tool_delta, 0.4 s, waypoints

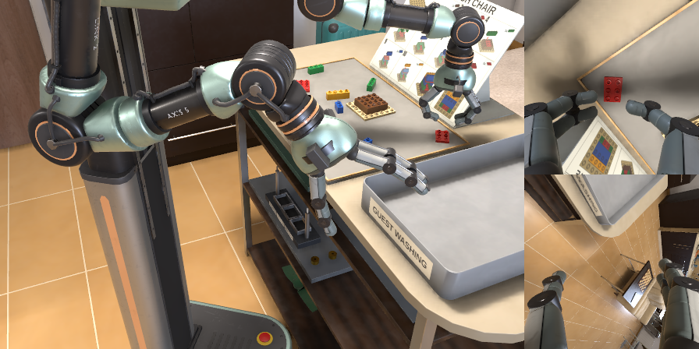R 137 469 569, 61 77 -17, 77 -63 -11, 126, tips 0 -75 146, 12 74 147, -12 74 147. L 422 656 1102, 0 100 0, -97 0 25, 35, tips 0 27 130, 12 -25 131, -12 -25 131. Base. Camera 712, -2 59 81, 100 3 0

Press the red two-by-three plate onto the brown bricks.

R500500500i500500500m500500500 L500500543500500500499t500500500i500500500m500500500 B500500500
